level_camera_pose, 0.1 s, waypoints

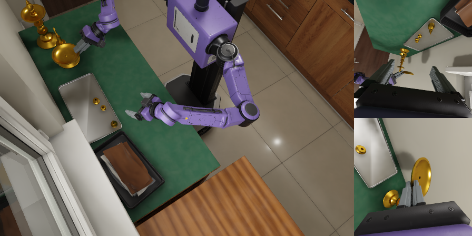R -385 1060 801, -73 57 -37, -51 -82 -26, 7. L -104 1077 541, -67 58 47, -57 0 -82, 93. Base. Camera 1335, 6 91 41, 100 -7 0
R404765450427557463449418474007 L474769385433558547443500418093 B500500500

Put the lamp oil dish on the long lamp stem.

R395761467424557468447418479000 L474769385434559546442500418093
